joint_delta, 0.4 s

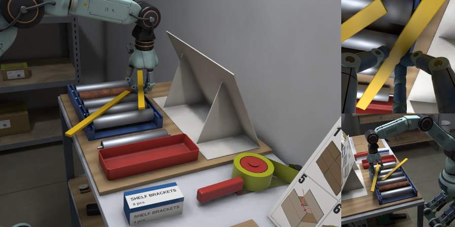R joints -3 28 64 1 76 21, 575 34 112, 1 3 -100, 95 -32 0, 12, tips 0 -21 147, 5 8 143, -6 8 142. Torso joints 151. Base. Camera 182 -938 596, 41 78 -48, 90 -43 7

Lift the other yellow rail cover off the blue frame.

R546419646520420686498t500529484i480483483m519485484 B500500500
